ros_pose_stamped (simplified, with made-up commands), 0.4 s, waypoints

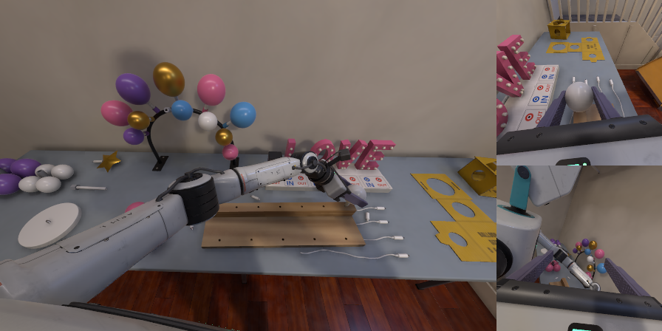R 241 -210 510, 40 92 -7, 90 -37 25, 128. L 528 -297 130, 10 -81 -57, -97 -21 11, 61. Base. Head 9 45. Camera 150 13 598, 70 11 -71, 16 -99 0
right_pose: {position: {x: 0.2408, y: -0.2096, z: 0.5103}, orientation: {x: -0.557, y: -0.474, z: -0.612, w: 0.300}}
right_gripper: {position: 0.1280}
left_pose: {position: {x: 0.5283, y: -0.2971, z: 0.1299}, orientation: {x: 0.705, y: -0.538, z: 0.325, w: 0.329}}
left_gripper: {position: 0.0615}
base: {forward: 0.0000, left: 0.0000, turn_left: 0.000}
head: {pan: 0.157, tilt: 0.787}

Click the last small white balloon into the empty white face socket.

right_pose: {position: {x: 0.2407, y: -0.2095, z: 0.5106}, orientation: {x: -0.557, y: -0.474, z: -0.612, w: 0.300}}
left_pose: {position: {x: 0.5193, y: -0.1642, z: 0.2052}, orientation: {x: 0.676, y: -0.582, z: 0.355, w: 0.280}}
left_gripper: {position: 0.0560}
base: {forward: 0.0002, left: 0.0000, turn_left: 0.000}
